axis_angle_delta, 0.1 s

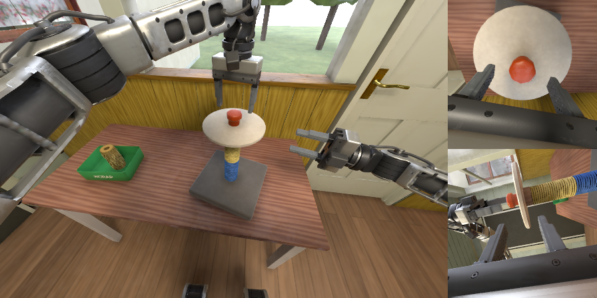R 449 -182 322, 36 93 0, 0 0 -100, 50. L 516 -3 393, 1 0 -100, 34 94 0, 84. Base. Head 3 44. Camera 122 5 601, 71 4 -70, 6 -100 0

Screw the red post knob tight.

right position: 0.0 0.0 0.0
left position: -1.2 0.6 1.5; rotation: -0.45 -0.69 0.57 4.7
base: 0.0 0.0 0.0
head: 0.2 -0.1
